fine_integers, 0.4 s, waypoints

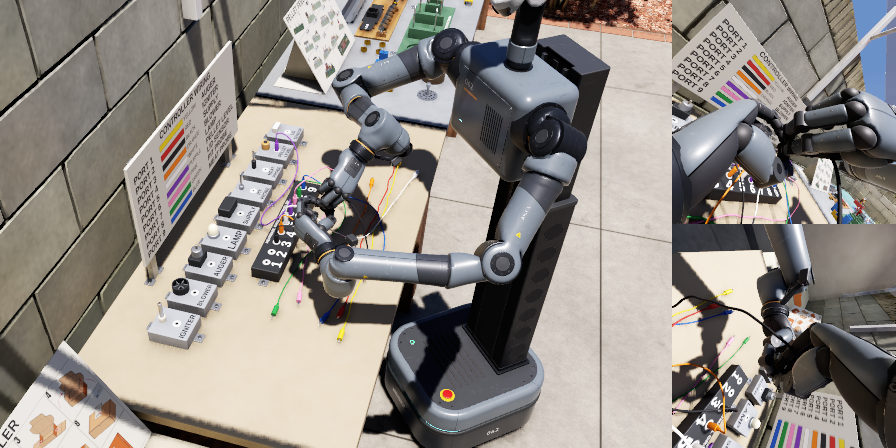R 538 -9 243, 50 -38 -78, 60 80 -1, 3, tips 17 35 123, 24 55 125, 6 55 125, -13 42 57. L 547 -27 226, -60 -80 4, -79 57 -23, 1, tips 17 -33 108, 25 -55 109, 6 -45 64, -14 -43 56. Base. Camera 1090 1214 1361, -32 -67 -66, -91 41 3
53833,-897,24279,7806,23615,-2907,330,1698,3528,12289,2424,5540,12450,560,5475,12464,-1348,4210,5714,54709,-2704,22596,5471,-15085,9202,91,1652,-3275,10753,2469,-5536,10897,560,-4496,6358,-1360,-4324,5622,0,0,0

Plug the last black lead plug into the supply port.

53609,-767,24522,7796,23624,-2922,0,1889,5143,11739,2330,4619,12099,560,4547,12008,-1337,4214,5705,55284,-2703,22168,5484,-15098,9183,517,1691,-2983,10708,2477,-5934,10882,560,-4501,6411,-1349,-4328,5613,-1,0,-1
